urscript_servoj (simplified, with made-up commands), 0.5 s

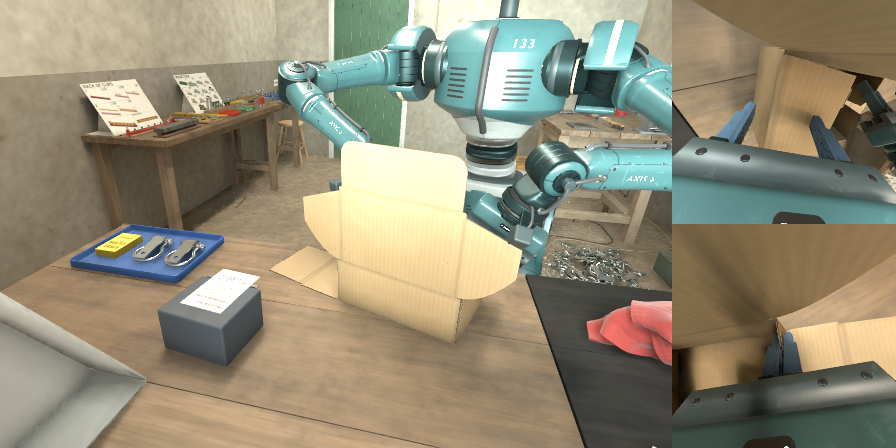R joints 84 32 -114 104 40 -60 91, 514 -112 63, 54 3 -84, 5 -100 -1, 2. L joints 61 42 -72 98 84 -71 50, 463 105 104, 1 -43 -90, 0 -90 43, 76. Torso joints 411. Base. Camera 1072 240 442, -76 -51 -40, -56 83 1
right: servoj([1.4626, 0.5548, -1.9940, 1.8216, 0.7039, -1.0497, 1.5958])
right: rq_move(250)
left: servoj([1.0632, 0.7307, -1.2532, 1.7162, 1.4681, -1.2321, 0.8792])
left: rq_move(79)
set_torso([0.411])
set_base([0.000, 0.000, 0.0000])

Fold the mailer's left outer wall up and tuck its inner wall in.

right: servoj([1.4515, 0.5481, -1.9978, 1.7996, 0.7189, -1.0388, 1.5902])
right: rq_move(255)
left: servoj([1.1637, 0.4971, -1.4283, 1.6125, 1.2324, -1.4654, 1.0968])
left: rq_move(110)
